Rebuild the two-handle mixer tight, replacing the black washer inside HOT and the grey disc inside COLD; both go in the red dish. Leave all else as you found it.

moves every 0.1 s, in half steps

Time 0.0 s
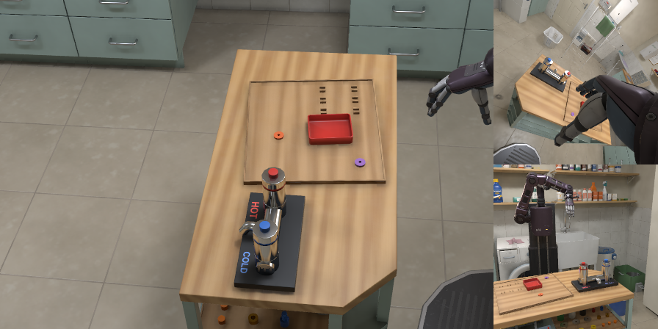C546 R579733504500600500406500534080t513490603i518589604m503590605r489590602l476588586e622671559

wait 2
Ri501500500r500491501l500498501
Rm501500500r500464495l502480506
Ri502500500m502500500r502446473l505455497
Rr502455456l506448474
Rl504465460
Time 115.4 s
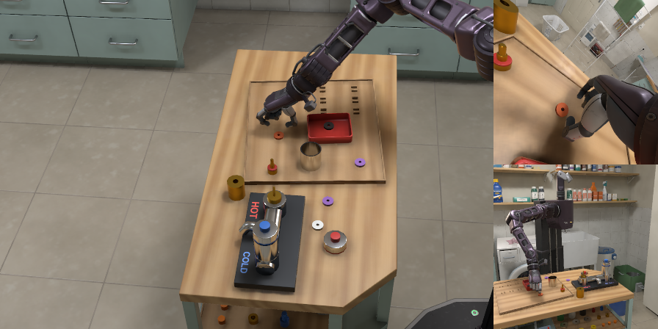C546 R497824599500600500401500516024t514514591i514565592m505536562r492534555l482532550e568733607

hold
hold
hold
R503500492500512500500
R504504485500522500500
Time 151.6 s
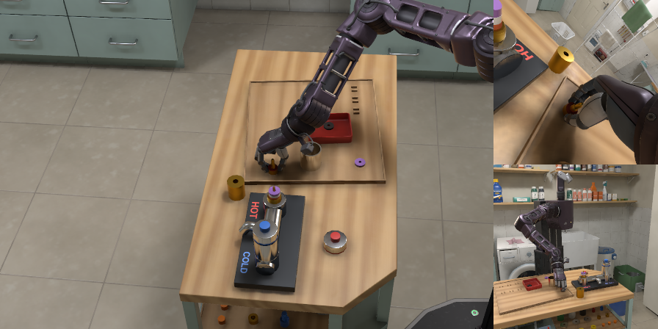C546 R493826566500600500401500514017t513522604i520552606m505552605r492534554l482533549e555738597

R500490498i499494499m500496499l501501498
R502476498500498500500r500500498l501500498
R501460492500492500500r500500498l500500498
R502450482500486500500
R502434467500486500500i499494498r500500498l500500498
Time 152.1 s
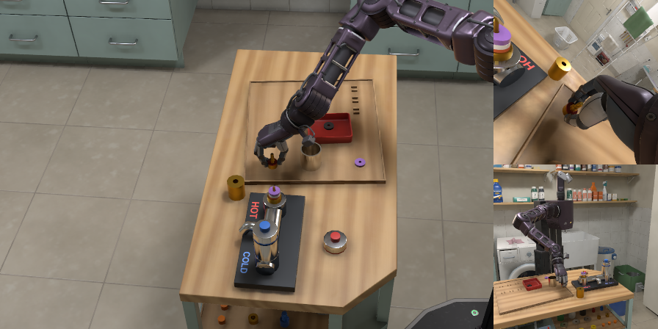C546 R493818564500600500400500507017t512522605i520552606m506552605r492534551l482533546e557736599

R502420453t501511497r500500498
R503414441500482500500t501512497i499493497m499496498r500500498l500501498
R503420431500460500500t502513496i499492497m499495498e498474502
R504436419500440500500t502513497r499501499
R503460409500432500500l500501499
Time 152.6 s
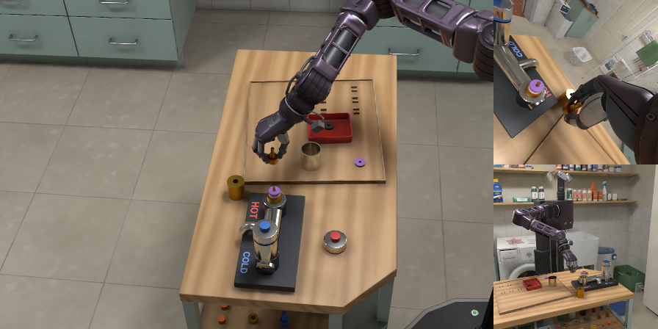C546 R493800548500600500403500477016t513522604i520552606m505551605r492534549l482534544e558730600

R502480407500434500500r500501499
R502492417500444500500
R502500435500456500500
R503510459500468500500r500501499
R503510477498480500500
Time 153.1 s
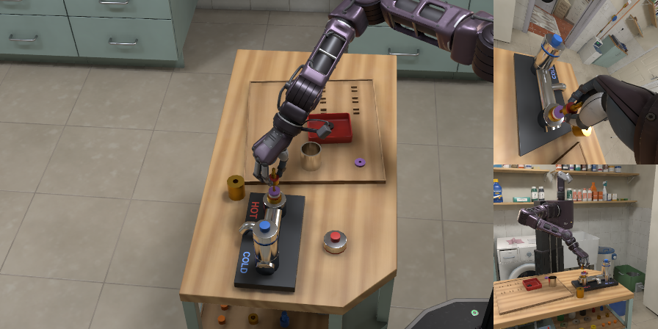C546 R493799532500600501419500441016t513522605i520552606m505551605r492535547l482535543e551729594

hold
R504502498500498500500
hold
hold
R502500498
R499502496
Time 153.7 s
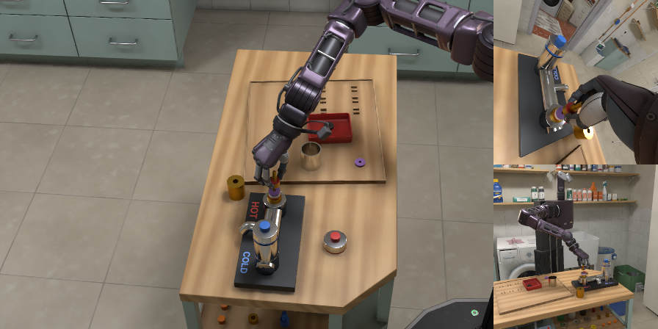C546 R493800531500600500421500439016t513522605i520552606m505551605r492535547l482535543e550729594

R499506496
R500506498
R502506500
R502506500
R502508498
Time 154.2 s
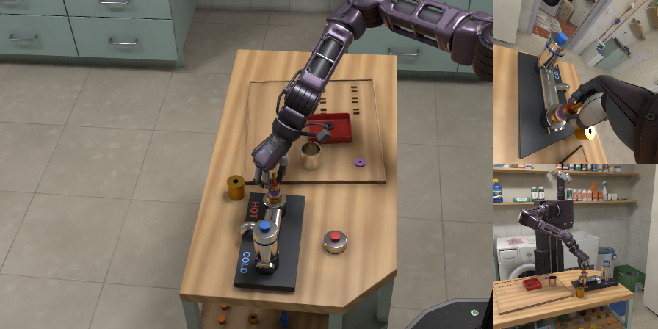C546 R493802531500600500421500439016t513522605i520552606m505551605r492535547l482535543e550730593

R502510498
R502512498
R502512498
R502508498
hold
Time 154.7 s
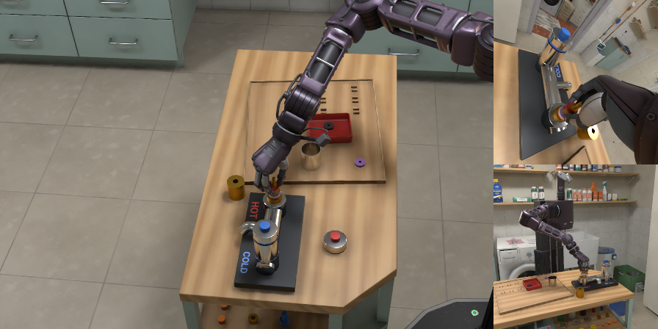C546 R493805531500600500421500439016t513522605i520552606m505551605r492535547l482535543e549731592

hold
hold
Rt500507498i499496499m500498499
Rt500499500i500499500m500499500
Rt500498500i500502500m500502500
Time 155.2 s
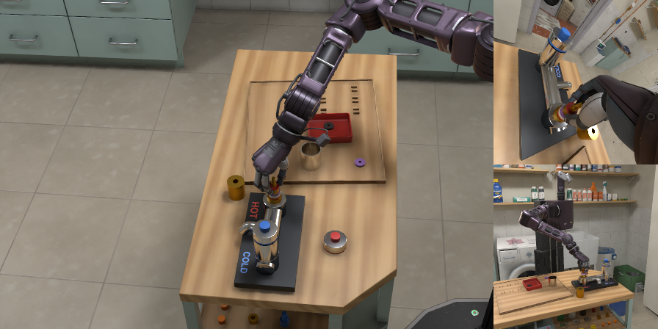C546 R493805531500600500421500439018t513521605i520552606m505552605r492535547l482535543e549731592

Rt500496500i500504500m500504500
Rt500491500i500513500m500513500r500500501l500500501
Rt500482500i500522499m500521500r500498503l501498502
Rt500487500i500518499r500499505l500499504
Ri499510500l500499503
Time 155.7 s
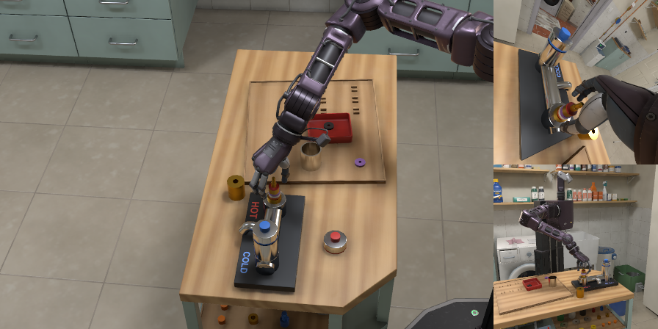C546 R493805531500600500421500439054t512506605i521573605m505572605r492534551l482533546e549731592

Ri499502500r500500502
Rr500500502l500500501
R502490500l500500501e500488502
R502472500
R502452498r500500503l501500503
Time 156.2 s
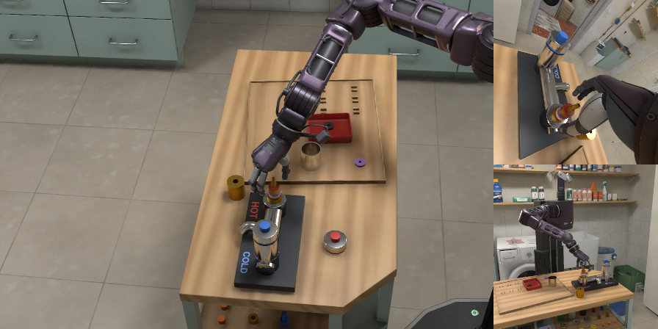C546 R493801531500600500421500439056t512505605i520573605m505574605r492534553l482533548e549729592

R500442500
R491444507l500500501
R478456519l500500501
R464474531
R451492543
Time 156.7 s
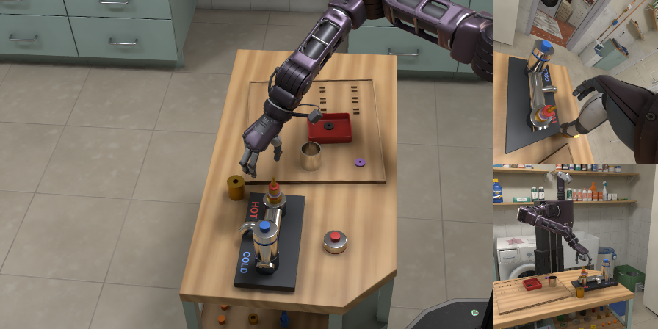C546 R488791536500600500421500439056t512505605i520573605m505574605r492534556l482533550e551726595

R443510546
R442526548
R447544543
R458562536
R469574528
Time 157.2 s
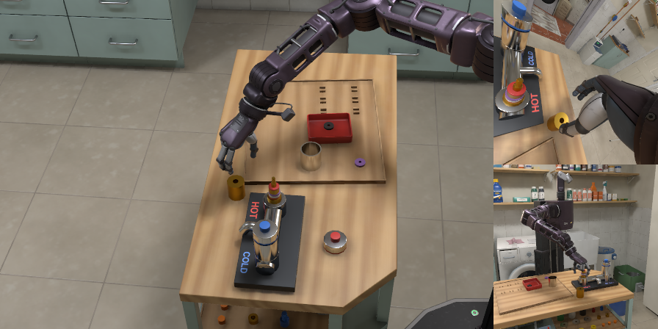C546 R475801547500600500421500439056t512505605i520573605m505574605r492534556l482533550e547730590

R478574521
R484562516
R489546509
R495528505
Re495504493
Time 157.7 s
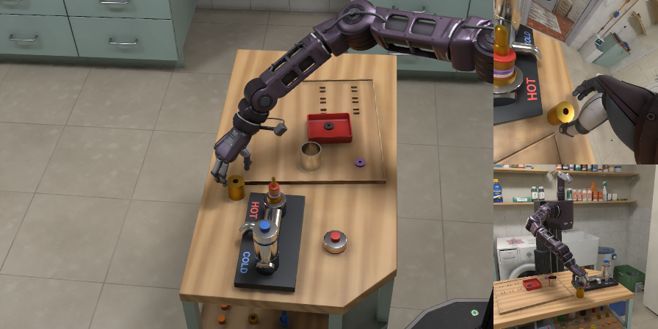C546 R471814550500600500421500439056t512505605i520573605m505574605r492534556l482533550e544739585

hold
hold
R502498498
R502500498
R502510498
R502522500
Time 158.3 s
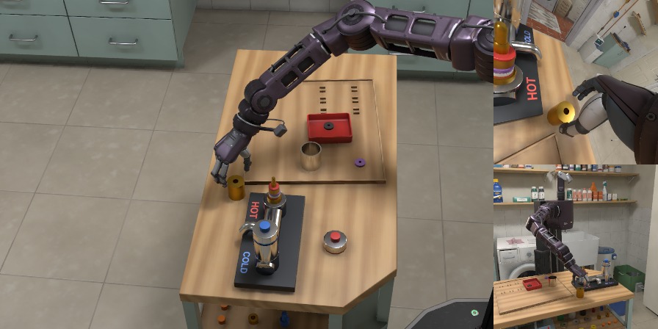C546 R471815550500600500421500439056t512505605i520573605m505574605r492534556l482533550e543739584

R502532500
R502534500
R502530498
R502524498
hold
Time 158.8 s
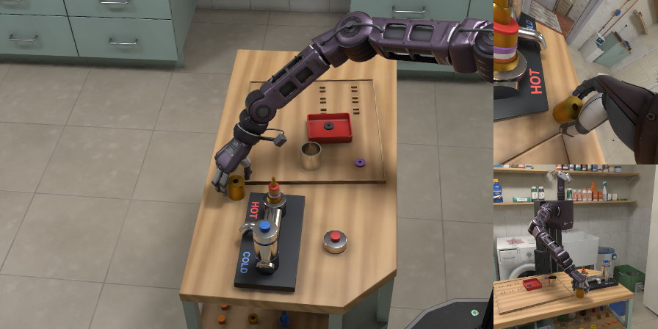C546 R471823550500600500421500439056t512505605i520573605m505574605r492534556l482533550e543745581

R504504498
hold
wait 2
Rt500505500i500495500m500495500
hold
hold
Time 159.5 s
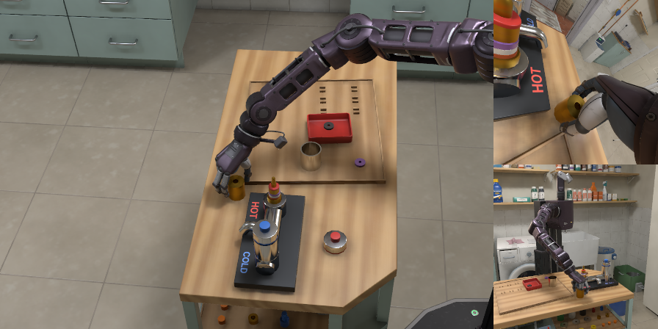C546 R471823550500600500421500439050t513508605i520570605m505571605r492534556l482533550e543745581

Rt500504500i500495500m501495500
Rt500504500i500495500m501495500
Rt500504500i500495500m500495500
Rt500504500i500495500m500495500
Rt500504500i500498500m500495500
Rt500499500i501500500m500495500
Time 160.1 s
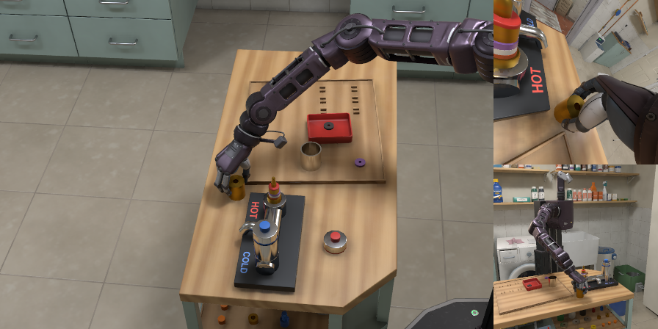C546 R471823550500600500421500439038t513513605i520564606m505563605r492534556l482533550e543745581

Rt500506499i500497499m500498499r500500499l500500499
Rt501513498i499494499m500496499r500500497l500500498
Rt501512498i499495499m500497498
R504490498t501509499i500496500m500497499l501500498
R504476498t501510499m500496499r500500498l501500498
R504458498t501512498i499494499m500495499r500500498
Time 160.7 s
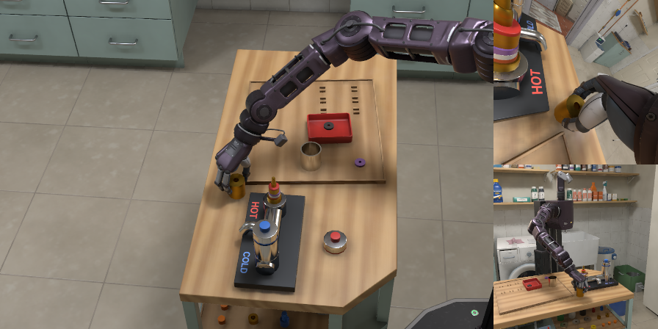C546 R471821550500600500421500439036t513514604i520563606m505563605r492534552l483533547e543744582

R505442495r500500498l500500498
R513422490t501515497i499491498m500492498r500500498l500500498
R520406483t501516497i499490498m500491498r499500498e512434531
R522400481500498500500t501518496i499489498m499490497r499500498l500500498
R522408483500494500500t501519496r500500498
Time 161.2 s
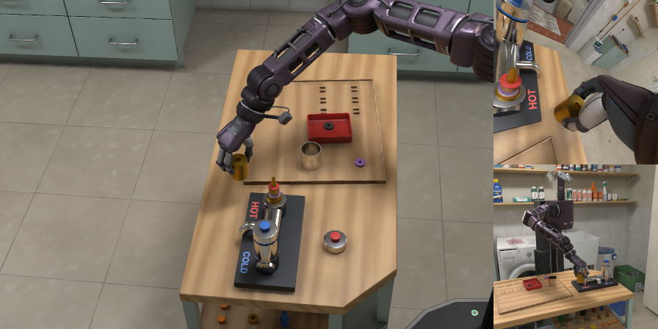C546 R474803547500600500421500439035t513515604i520562605m505562605r492534550l482533545e546731588

R524422483500486498500r500501498l500501498
R526432481500474498500
R531446474500464500500
R538458467500460500500
R546472462500460500500
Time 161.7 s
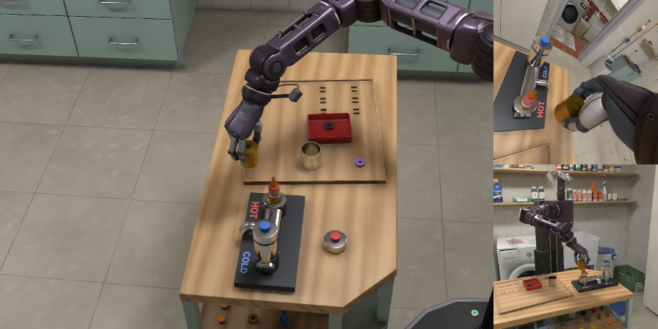C546 R480788542500600500436500423035t513515604i520562605m504562605r492535548l482534543e549727593

R549484459500462500500r500501499l500501499
R551494457500462500500
R549498459500464498500
R540502467500468498500
R529508476500474500500
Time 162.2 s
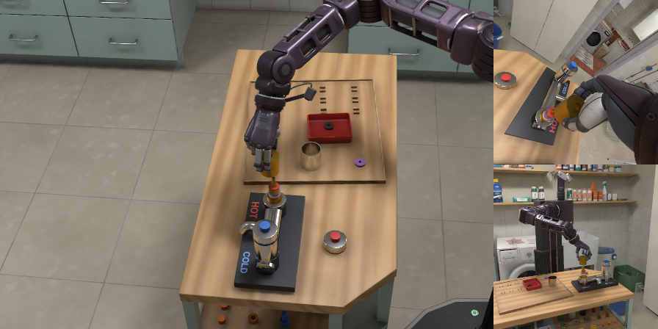C546 R492786532500600500466500406035t513515604i520562605m504562605r492535547l482535542e550727593

R516510486498484500500
R509506493
hold
hold
hold
R500516498e493498495
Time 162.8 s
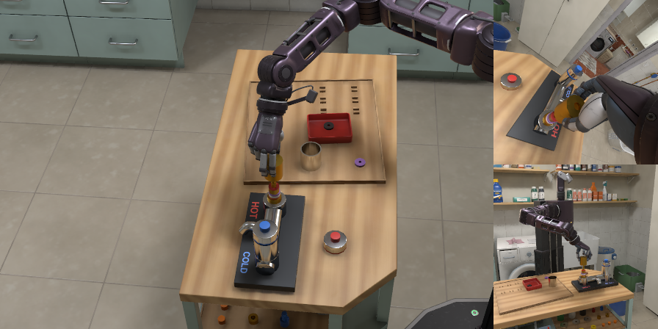C546 R493788531500600500470500405035t513515604i520562605m504562605r492535547l482535542e549728593

R500534498502500500500
R500546498
R502548498
R504544498
R504536499
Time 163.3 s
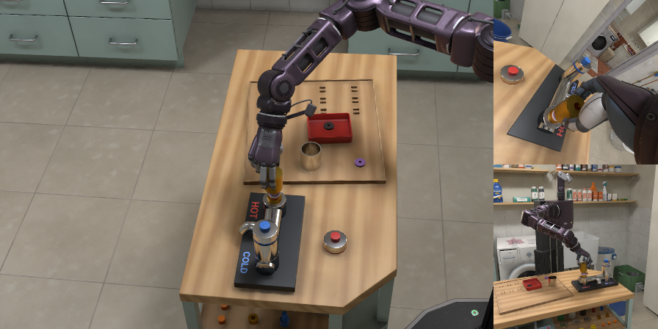C546 R493797531500600500470500405035t513515604i520562605m504562605r492535547l482535542e547731590

R502526498
R502520498
hold
R502502500
hold
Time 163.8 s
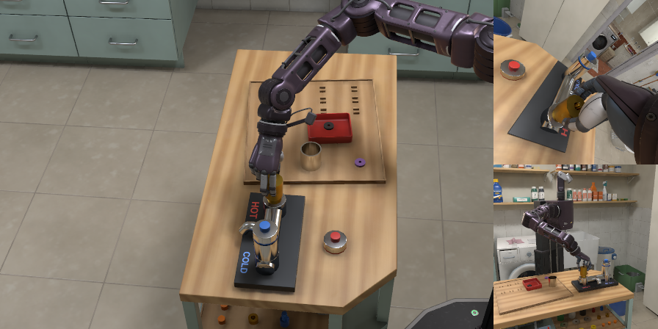C546 R493803531500600500470500404035t513515604i520562605m504562605r492535547l482535542e547733589

hold
R504498498
R504500498t500519496m501492498r500501500
R506502497
R506506497
R504508498
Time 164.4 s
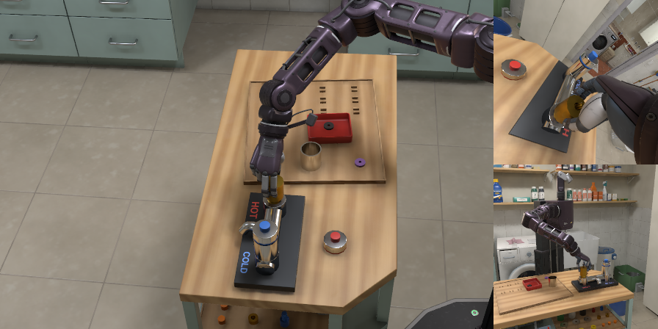C546 R493804531500600500470500405035t511515604i520562605m505562605r492536547l482535542e547733589

R502506498
hold
R504500498
Rt503519496m500491497
hold
R504500498500502500500
R502500498500522500500e505486507
R502500500500544500500
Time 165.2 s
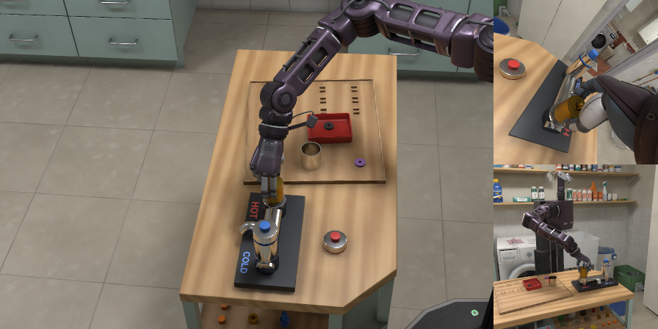C546 R493805531500600500466500406034t510514604i520562605m505562605r492536547l482535542e547733589

R502500500502558500500t505519496
R502500500500562500500
R504500498500564500500
R504500498500564500500
R502500500500566500500
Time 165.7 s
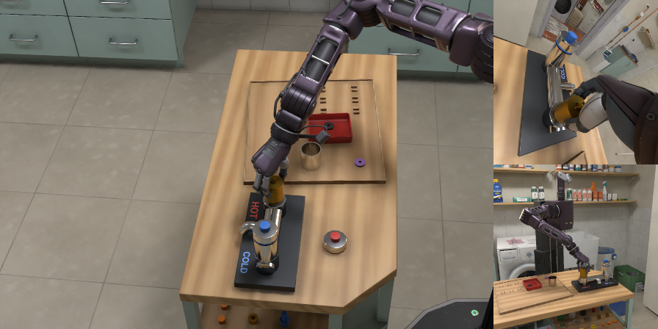C546 R493805531501600500424501435034t511515604i520562605m505562605r492536547l482535542e548729591

R502500500500572500500e506536503
R502500500500594500500
R500500500500614500500
R500500500500624502500e458524443
R502500500502624500500e446504424
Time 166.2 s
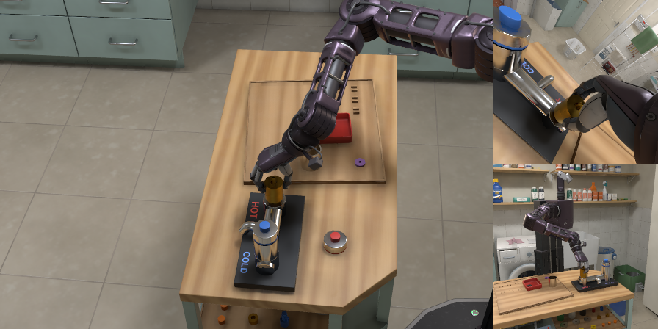C546 R493805531501600499401501511035t512515604i521562605m506562605r492536547l482535542e544736586

R502500498502612500500t505519496i498490498e440468411
R502500500502602498500e438432395
R502500502502602500500
R502498502504612499500
R500498502504602499500e472452393
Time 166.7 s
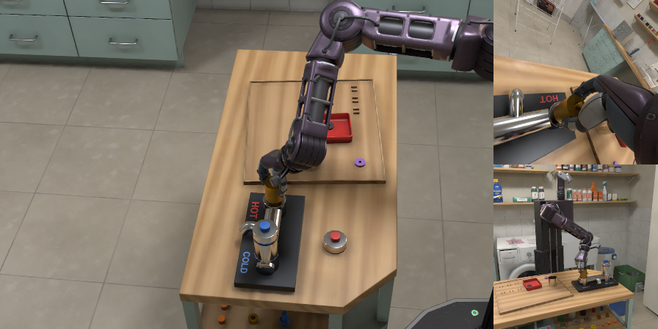C546 R494805532500600499447501585035t514514605i520562605m505561605r492536547l482535542e531723561

R500496500502562500500
hold
hold
R500498500
R502498498500500500500t503520496m500493499
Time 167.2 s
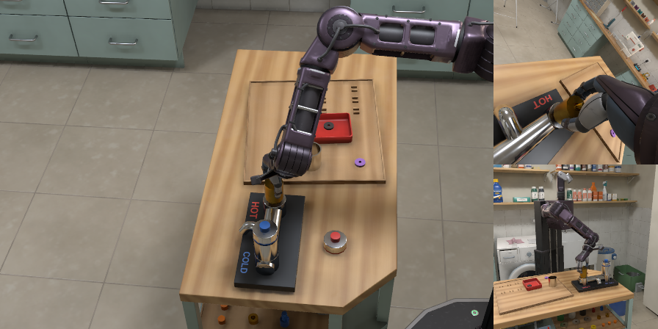C546 R493805532499600500472500596035t513513605i520561605m505561605r492536547l482535542e529720554

hold
hold
hold
R502498498500500500500
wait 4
Rt501510499i499496499m500496499
Rt500499500i500499500m500499500
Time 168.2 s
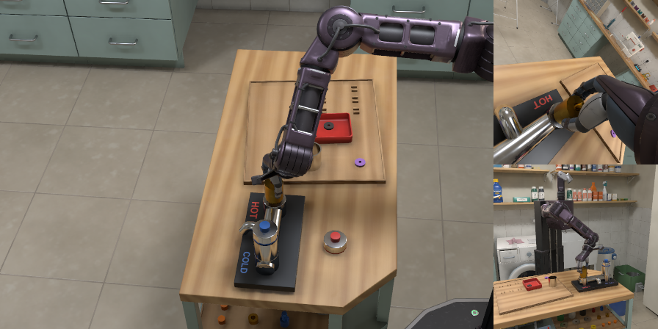C546 R493805532499600500472500596035t513513605i520561605m505561605r492536547l482535542e529720554

Rt500498500i500502500m500502500
Rt500496500i500504500m500504500
Rt500494500i500509500m500510500r500500501l500499501
Rr500500503l500498504
R504500499t500498500i500505500r500499503l500499503
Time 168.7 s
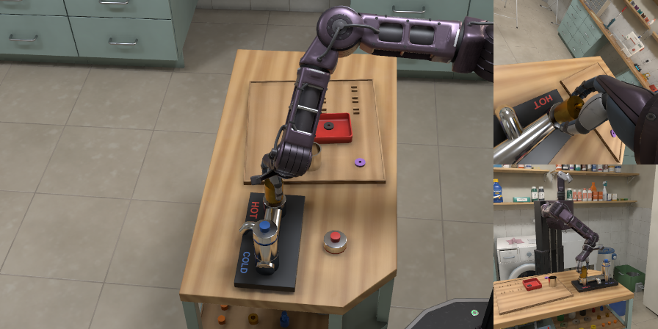C546 R493805532499600500472500596051t513506605i520570605m505570606r492536549l482534544e529720554

Rt500501500m500502500r500498506l501498503
R502500500500476498500r500499503l501499504
R500498500502430498500r499500503
R502498500502392498500m500499500r500500502
R506500499500376500500r500500502e531512601
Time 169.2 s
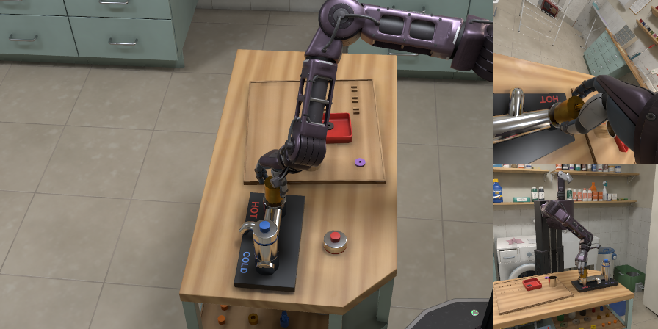C546 R493805532501600501429500570050t513508605i520570605m505571606r492535554l482532549e531718560

R506500497498374500500l500500501e549544631
R504500499498374500500r500499501e564560639
R502498502498376500500
R502498500498372502500e557518585
R500496498498390502500
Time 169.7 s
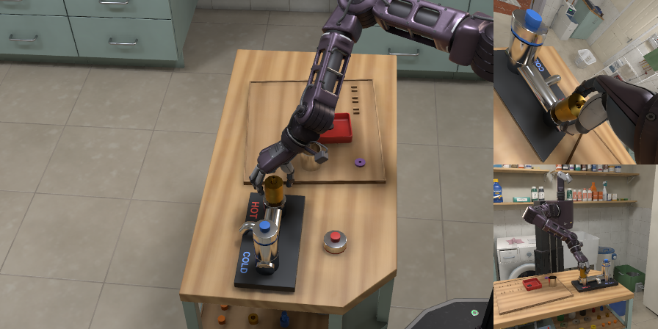C546 R494806531501600501402501481050t513508605i520570605m505570606r492534555l482532550e544726587

R500496500498422502500
R498498498498450500500
R500500498500462500500
R502500498500462500500
R502498500500460500500e490474485
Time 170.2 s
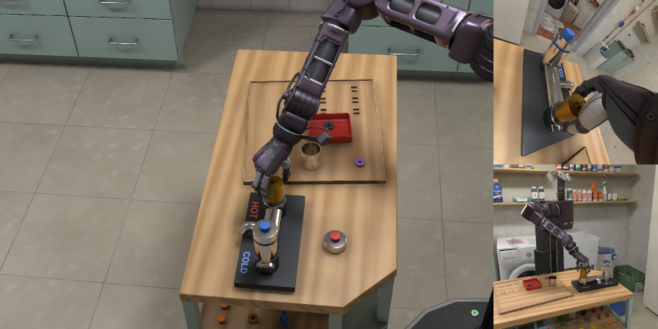C546 R494805531500600500423500436050t513508605i520570605m505570606r492534555l482532550e545722588

R500498500500462500500e493484489
R500498498500460500500
R501500496500458500500
R504500498500454500500
R504498499500454500500
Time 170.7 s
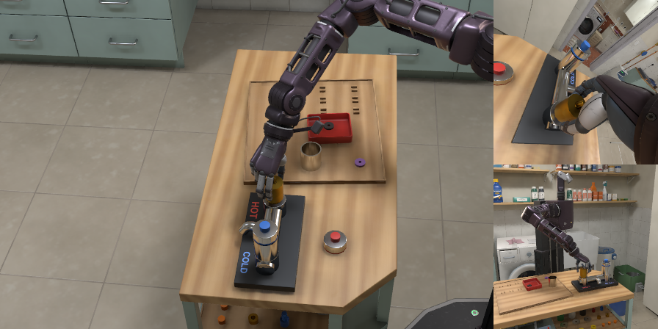C546 R493805532500600500454501411050t513508605i520570605m505570606r492534555l482532550e545726588

R504498499500454500500
R504498498500444500500e497544492
R503500496500418500500
R502500498500392500500
R501498496498378500500e446524410
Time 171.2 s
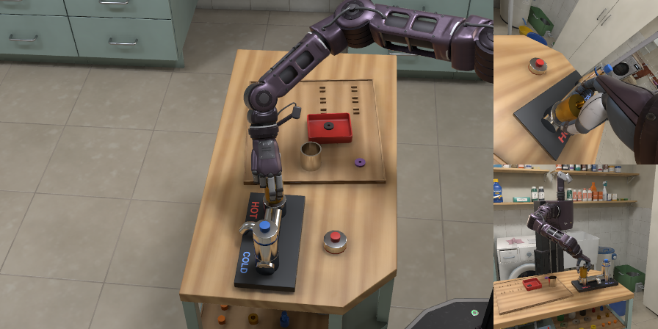C546 R494805532501600500518500402050t513508605i520570605m505570606r492534555l482532550e542736583

R503498496498388500500
R501496496500430502500
hold
hold
R504500503502500500500
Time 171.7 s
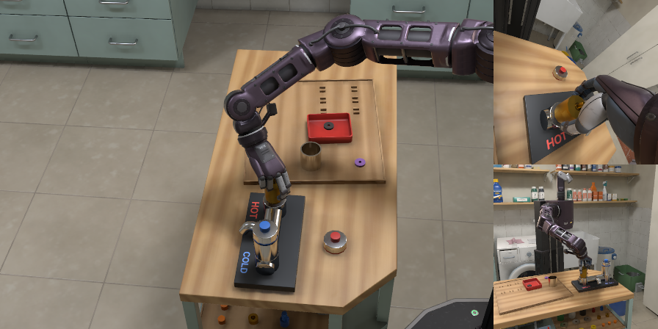C546 R494805531500600500556500417050t513508605i520570605m505570606r492534555l482532550e535738571

hold
Rt500502500i500498500m500497500
R502498498t500505500i500495500m500495500
Rm500494500
Rt500504500i500495500m500494500
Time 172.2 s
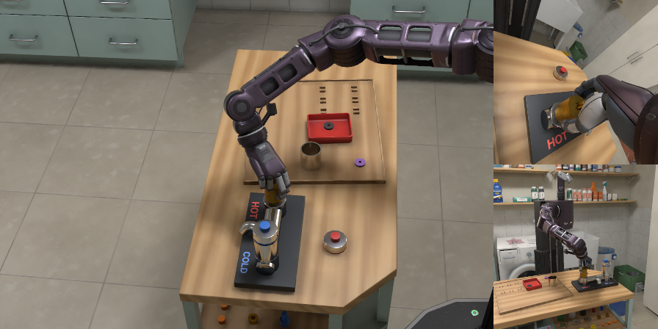C546 R494805531500600500556500417041t513512605i520566605m505565606r492534555l482532550e535738570

Rt500504500i500495500m500494500
Rt500504500i500495500m500499500
Rt500501500i500495500m500500499
Rt500505499i500498499m500496498
Rt501512498i499495499m500492498r500500498l500501498
Rt501513498m500492498l501500498
Rt501513498i499493499m500492498r500500497
R502498500500534500500m500491498l501500498
R502500500500580502500t501513498r500500498e533482572
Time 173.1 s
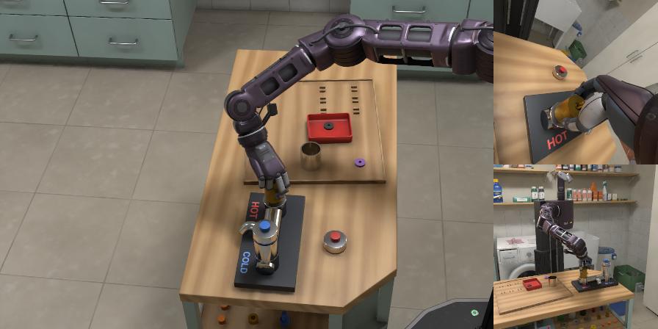C546 R493805531500600501550500414035t513515604i520563605m505563605r492534552l483533548e536738572

R504500501500612502500t501515497i499492499r500500498l500500498
R504498501500622500500t501517497i499491499m500490498r500500498l500500498
R502498500498606500500t502518496i499491498m500489497r500500498e540466559
R502498500498580500500i499490498r500500498l500501498
R502500500500562500500r500501498
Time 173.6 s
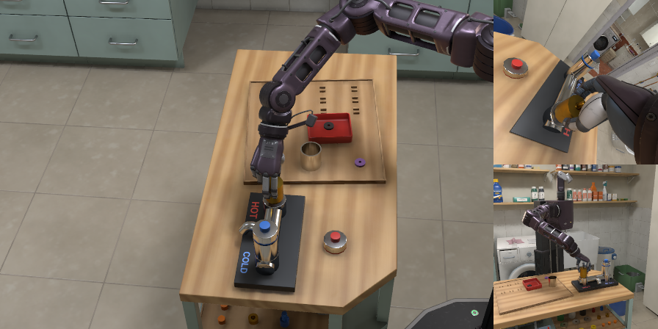C546 R494805531500600500472501404035t512515604i520563605m506563606r492534550l482533545e546730589

R502500500500556500500t503517496
R504498499500552502500
R504498499500550500500e503486506
R504500498500550500500r499501499l500501499
R504500499500552500500
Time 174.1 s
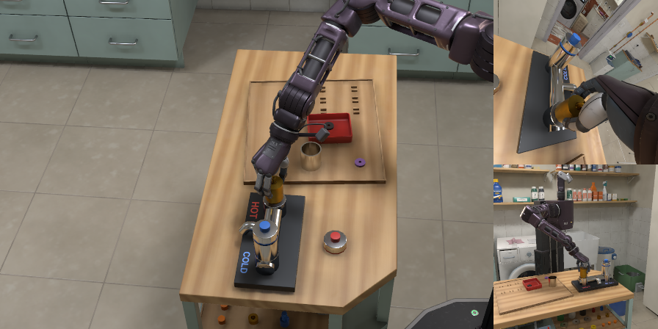C546 R494805531501600500429500430035t512515604i521563605m506563605r492535548l482534544e547726590

R504498499500554500500
R502498500502562500500e511544509
R502498500502586500500
R502498500502610500500
R502498500502624502500e459520445
